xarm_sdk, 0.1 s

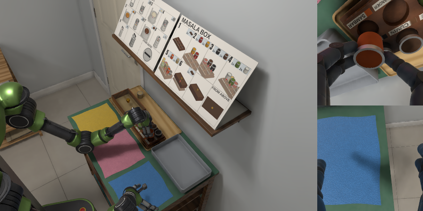R 598 -163 133, 53 21 -82, 37 -93 0, 126, tips 0 -75 146, 12 74 147, -12 74 147. L 693 255 105, 25 -8 -97, 31 95 0, 34, tips 0 26 145, 12 -25 146, -12 -25 146. Base. Camera 554 -700 1343, 14 68 -72, 98 -20 0
right.set_servo_cartesian([597.7, -162.9, 133.2, -179.9, -34.9, 21.5])
right.set_gripper_position(850)
right.move_thumb(0.0, -74.9, 145.6)
right.move_index(11.5, 73.6, 146.7)
right.move_middle(-11.5, 73.6, 146.7)
left.set_servo_cartesian([693.2, 254.9, 104.6, 179.8, 14.9, 161.8])
left.set_gripper_position(230)
left.move_thumb(0.0, 26.0, 144.6)
left.move_index(11.5, -25.3, 146.4)
left.move_middle(-11.5, -25.2, 146.3)
base.move(0.0, 0.0, 0.0)

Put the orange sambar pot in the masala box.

right.set_servo_cartesian([597.8, -162.7, 133.2, -179.9, -34.9, 21.5])
left.set_servo_cartesian([692.6, 249.3, 83.0, 180.0, 14.9, 161.8])
left.set_gripper_position(133)
left.move_thumb(0.0, 13.9, 141.1)
left.move_index(11.5, -14.6, 143.6)
left.move_middle(-11.5, -15.7, 143.6)
